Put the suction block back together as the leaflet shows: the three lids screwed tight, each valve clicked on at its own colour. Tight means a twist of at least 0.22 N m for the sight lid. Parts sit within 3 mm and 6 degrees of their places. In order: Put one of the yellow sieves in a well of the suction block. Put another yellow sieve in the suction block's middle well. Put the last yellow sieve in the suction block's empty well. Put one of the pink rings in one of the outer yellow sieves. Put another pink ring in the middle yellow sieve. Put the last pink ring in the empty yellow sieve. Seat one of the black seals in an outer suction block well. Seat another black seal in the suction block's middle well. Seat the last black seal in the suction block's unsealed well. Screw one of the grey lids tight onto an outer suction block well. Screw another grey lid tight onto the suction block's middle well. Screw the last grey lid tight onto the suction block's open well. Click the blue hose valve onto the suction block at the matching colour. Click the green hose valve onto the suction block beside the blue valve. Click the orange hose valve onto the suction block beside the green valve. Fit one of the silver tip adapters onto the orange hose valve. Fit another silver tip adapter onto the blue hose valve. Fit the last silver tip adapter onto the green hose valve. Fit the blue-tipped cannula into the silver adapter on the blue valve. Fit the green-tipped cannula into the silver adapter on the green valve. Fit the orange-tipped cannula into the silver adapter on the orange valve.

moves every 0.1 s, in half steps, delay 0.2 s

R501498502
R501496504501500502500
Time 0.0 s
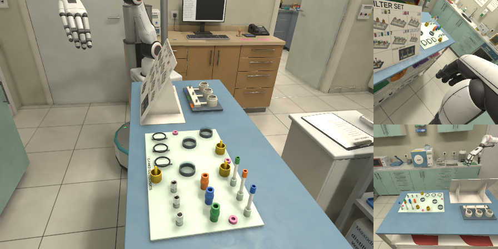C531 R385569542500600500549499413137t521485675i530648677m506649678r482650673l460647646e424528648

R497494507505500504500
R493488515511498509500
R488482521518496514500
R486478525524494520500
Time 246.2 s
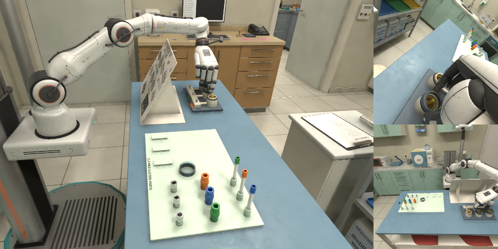C531 R531619538500600500524500403033t520530676i521604678m509564589r486561579l469560572e433553511

Rm499499510r500499505l501498507
R499498498500494500500m499500507r500500504l501499506
R499496498500472500500r500500503
R498496497500450500500m500501503r500500503
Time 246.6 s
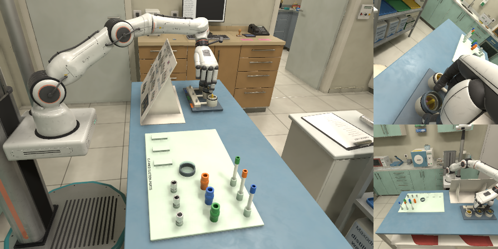C531 R531619537500600500524500403036t521526676i521606678m509561602r486557587l469556580e433553511

R496494498502438499500r500500503l501500502
R496496498502432499500r500500503
R496494498502426499500r500500503
R496494498502428499500
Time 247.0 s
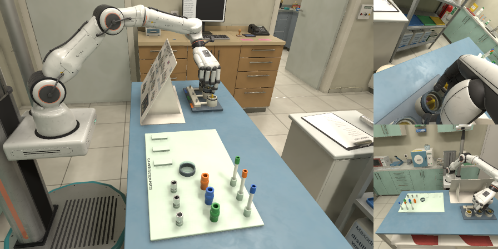C531 R531619538499600499559500419037t521526676i521607678m509562605r486557591l470556584e425541506

R496496498504428499500
R498496497504428499500r500500501
R498496497503428498500
R498496497503432498500
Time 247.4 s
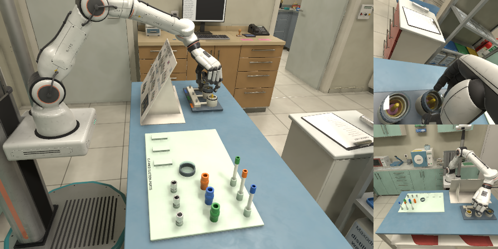C531 R531619538499600499592501462037t521526676i521607678m509562605r486557593l470556585e415528496

R498496497503438500500
R499494496503446500500
R499496496504454499500
R499496496504456499500
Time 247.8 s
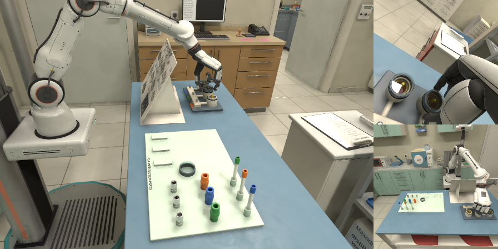C531 R531619538499600498600501510037t521526676i521607678m509562605r486557594l470556585e410523488

R499498496503458500500
R499498496503456500500
R499498496503456500500
R500496497503456500500
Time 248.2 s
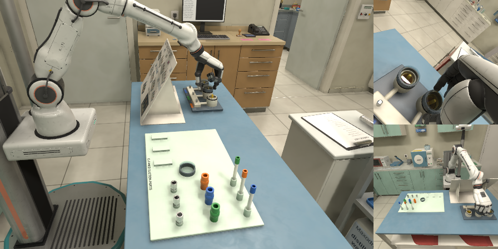C531 R531619538500600498591501542037t521526676i521607678m509562605r486557594l470556585e411522485

R500496497503452500500
R500498497503452500500
R499498498504468502500
hold
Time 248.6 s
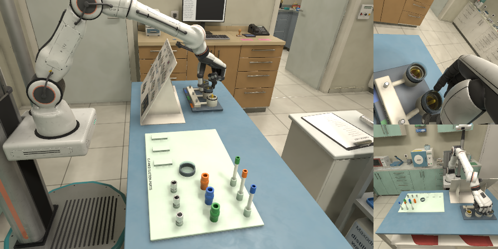C531 R531619537501600498571501570037t521526676i521607678m509562605r486557594l470556585e415524483

hold
hold
Rt500502500i500497500
Rt500505500i500494500
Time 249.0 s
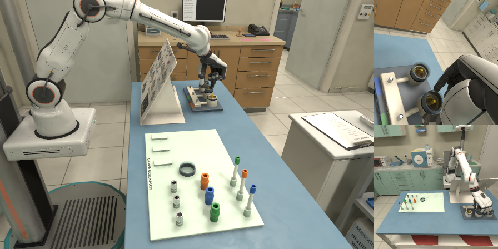C531 R531619538500600500564500577037t521526676i521607678m509562605r486557594l470556585e418526482

hold
Rt500504500i500494500
Rt500504500i500494500
Ri500499499
R498498497500502500500t500499500
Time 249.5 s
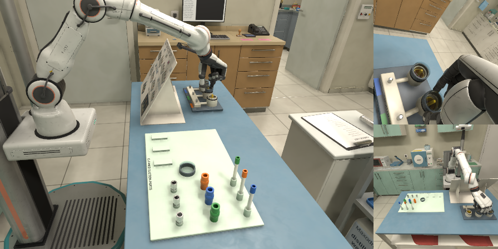C531 R531619538500600500564500577029t521531676i522601679m509562605r486557594l470556585e418526482

R498498497500520500500t500504499i500492498m500500499r500500499l500500499
R499498498500540500500t501509498i501486498m500499495r500500496l500500496
R497496500499548498500t501514497i501482497l501500496
R498496497499548498500i502483497m500500495r500500496l501501496
R496498498499544498500m500500495r500500496l501501496
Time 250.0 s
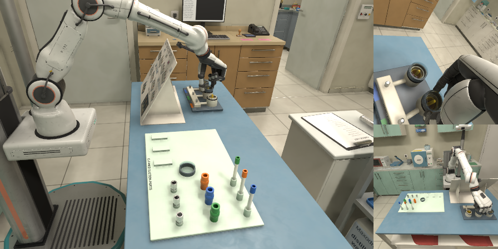C531 R531619538499600500575501567027t521533676i521600678m509562604r486557592l470556584e416525482

R496496498499544498500r500500496
R497496500499544498500m500500496r499501496l500501497
R497498500497544500500m500500496r499501496l500501497
R496498498497546500500
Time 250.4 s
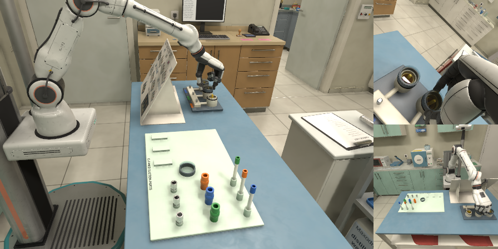C531 R531619538499600501593500538026t521534676i522600678m509562597r486557587l470557578e411522484

R496498498497550500500m500500496r500501496l500501497
R499496498497556500500
R499496498497562500500t501512498m500501497r500502497l500501497
R497496500497564500500
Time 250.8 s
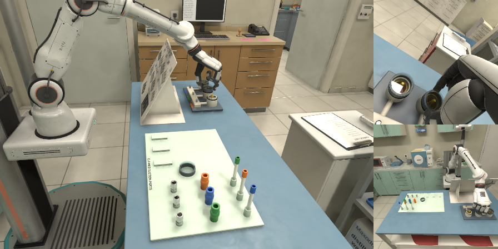C531 R531619538500600501600500504026t521534676i522600678m509562593r486558583l469558575e410522488

R497496500497566500500m500502498r499502499
R497496500497566500500
R497496500497566500500
R497496500497566502500
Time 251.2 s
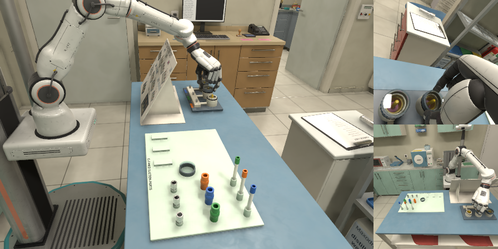C531 R531619538500600501590500457027t521533676i522600678m509563590r486560580l469559572e414527495

R496498498497566502500
R498498497498566501500
R496496498498562501500
R497498500498558501500
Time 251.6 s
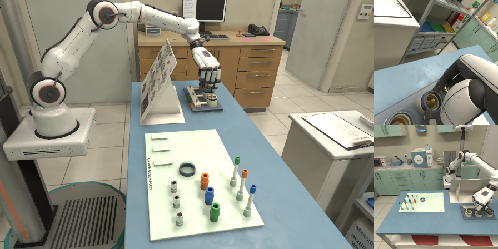C531 R531619538500600501559500420028t522533676i522600678m509564589r485560580l469559572e422537504

R497498500498536501500
hold
hold
hold
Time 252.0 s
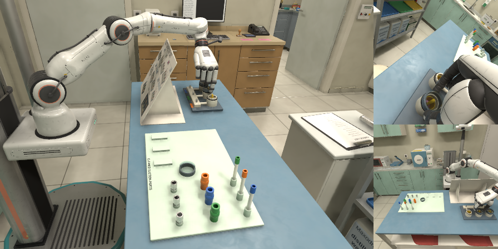C531 R531619538501600500524500403028t521533676i522599678m509564589r485560580l469559572e432552510

Rt500511498i501487497r500501499
Rt500504499i500495499
Rt500499500i500501500r500499500
Ri500501500r500499500
Rt500498500i500501500
Rt500497500i500502500
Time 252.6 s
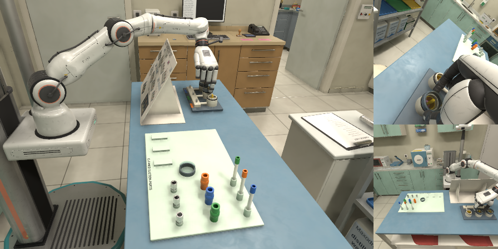C531 R531619538500600500524500403030t522532676i522601678m509564589r486560580l469559572e432553511

Rt500495500i500505500m500499502r500500502l500499501
Ri500506499m500499508r500497504l501498505
Ri500504499m500499508r500498508
Ri500501500m500500509r500499506l501498508
R498498497500498500500m500500508r500500504l500499505
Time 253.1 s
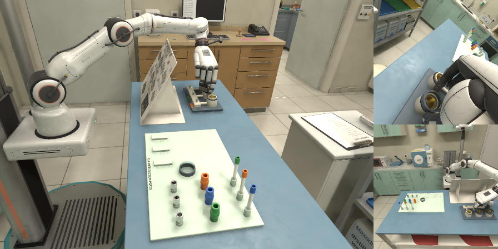C531 R531619538500600500524500403036t522527676i521606678m509563592r486559582l469558574e432553511

R498498497500478500500m500499507r500500503l500500504
R499496498500454500500i500499500m500499505r500500503l501500502
R498494497502440499500r500500503l501500502
R498496497502432499500r500500503l501500502
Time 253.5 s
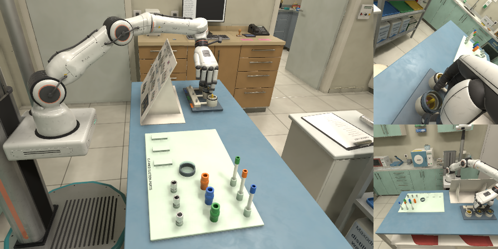C531 R531619538500600499530499405037t522527676i521607678m509562603r486557588l469556581e431550510

R496496498502426499500r500500503l500499502
R497496500502426499500
R498496497502426499500
R498496497503426500500r500500501l501500500
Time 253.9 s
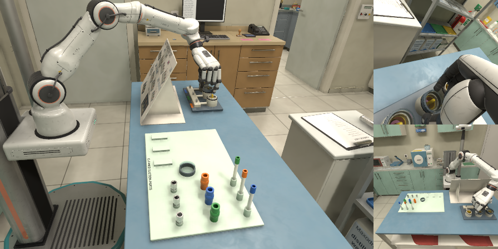C531 R531619538499600499572500430037t522526676i521607678m509561605r486557592l470556584e420534502

R498496497504428499500
R499496496504432499500
R499498496503436498500
R499496496503444498500
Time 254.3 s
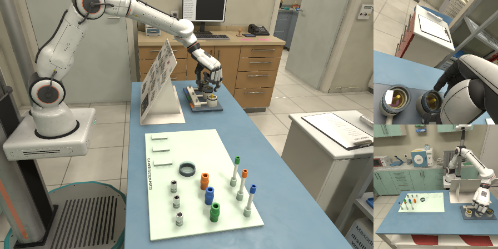C531 R531619538499600499598501478037t522526676i521607678m509561605r486557594l470555584e412525492

R498496497504452499500
R499496496503456500500
R499498496503456500500
R499498496503458500500
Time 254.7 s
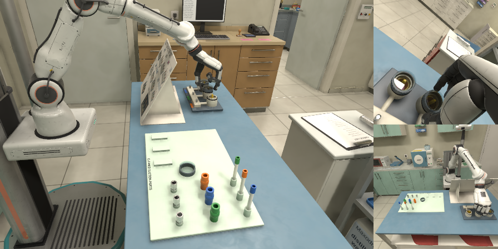C531 R531619538500600499598501521037t522526676i521607678m509561605r486557594l470556584e410522487

R499498496503458500500
R499498496503456500500
R499498496503452500500
R500498497504452502500
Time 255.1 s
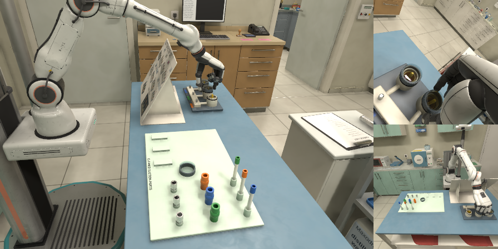C531 R531619538500600498586501551037t522526676i521607678m509561605r486557594l470556584e413523484

R500498497504464502500
R500498497503484500500
hold
hold
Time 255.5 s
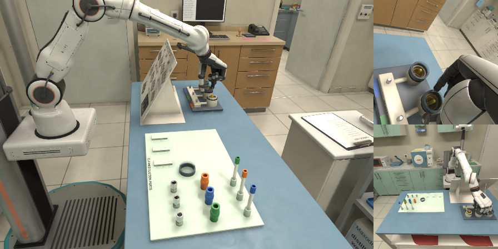C531 R531619537500600499565501576037t522526676i521607678m509561605r486557594l470556584e418526482

hold
Rt500505500i500495500
hold
Ri500495500
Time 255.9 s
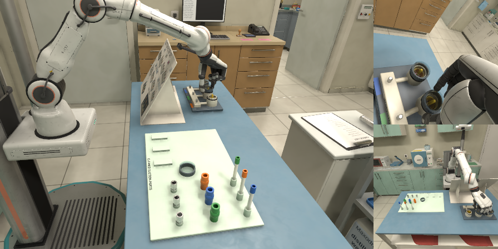C531 R531619537500600500564500577037t522527676i521607678m509561605r486557594l470556584e418526482

Rt500504500i500495500
Ri500495500
Rt500503500i500499500
R497498500500514500500t500502500i500496499
R497498500500534500500t500508499i501490498m500500497r500500497l500500497
R497498500500548500500t501513498i501485497m500499495r500500496l501500496
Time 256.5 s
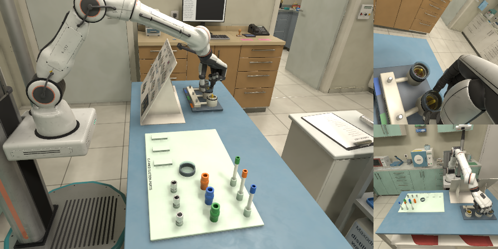C531 R531619538500600500564500577028t522532677i522601679m509561605r486557594l470556584e419526482

R496498498499548498500t502514497i502485497r500500496
R497496500499544498500t502514497i501483497m500500495r500500496l501501496
R497496500499544498500m500500495r500500496
R497496500499544498500r500500496l501501497
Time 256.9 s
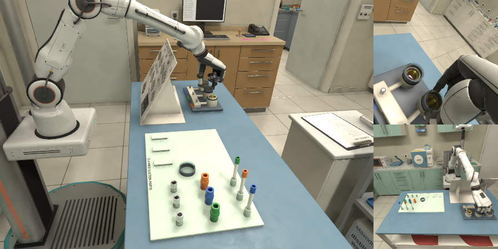C531 R531619537499600500584500554026t521534676i522600678m509561601r486557590l470556581e413523483

R497496500499544498500m500500496r500501496l500501497
R497498500497544500500m500500496r500501496l500501497
R497498500497548500500
R499496498497552500500m500501496r499501497l500501497
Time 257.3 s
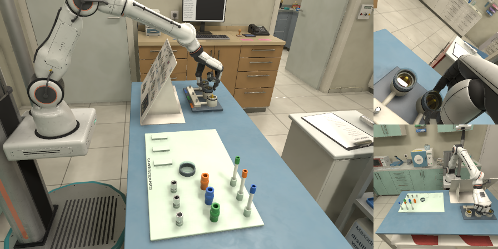C531 R531619538500600501597500524025t521534676i521600678m509561596r486557585l470557577e410522486

R499496498497558500500
R499496498497562500500
R497496500497566500500t501514497i503484496m500502498r500502498l500501499
R497496500497566500500
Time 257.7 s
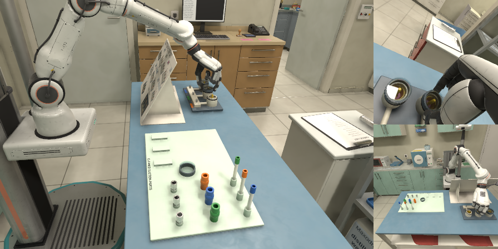C531 R531619538499600501599501486026t522534676i521600678m509562591r486558581l469558574e411524490

R497496500497566500500
R499496498497564500500r499502499
R499496498498566501500
R499496498498566501500
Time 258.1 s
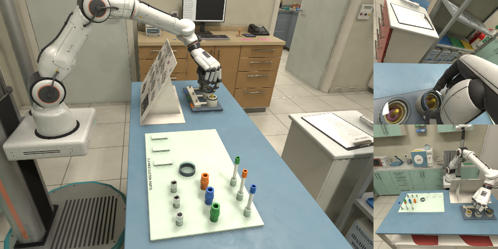C531 R531620537500600501580500441027t521534676i522599678m509564589r486560580l469559573e417530498

R499496498498564501500
R499496498498562501500
R497496500498548501500
hold
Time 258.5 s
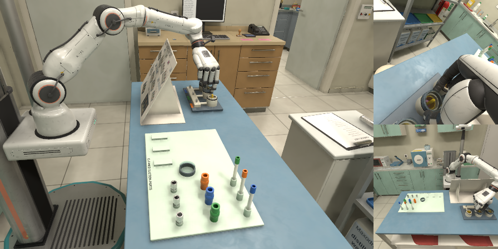C531 R531620537501600501543500410027t521533676i522599678m509564589r485561579l469559572e427543507

hold
hold
hold
R499496498500502500500
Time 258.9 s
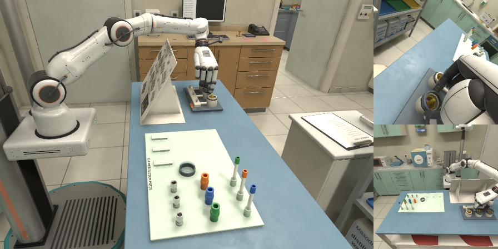C531 R531620538500600500524500403027t521533676i522599678m509564589r485561579l469559572e432553511

Rt501507499i501492499
Rt501500500i500499500
Rt500499500i500501500
Rt500498500i500501500
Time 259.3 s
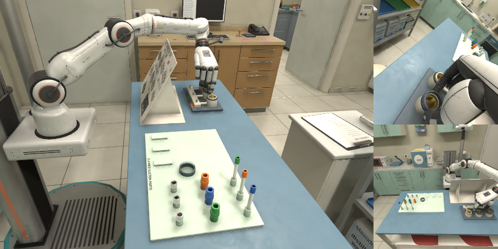C531 R531620538500600500523500403027t521533676i522600678m509564589r485561579l469559572e433553511

Rt500498500i500502500
Rt500497500i500502500
Rt500495500i500505499m500499506r500497504l501498503
Rm500499508r501496505l500498504
Rt501497500i500503500m500499508r500499507l501497508
Rm500500509r500499505l500499505
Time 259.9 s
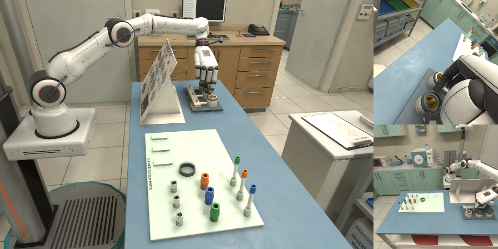C531 R531619538500600500523500403034t521529676i522604678m509564590r485560580l469559573e433554511

R498498497500486500500m500500508
R498498497500462500500m500499507r500500503l501500502
R498494497500444500500r500500503l501500502
R496494498502432499500r500500503l501500502
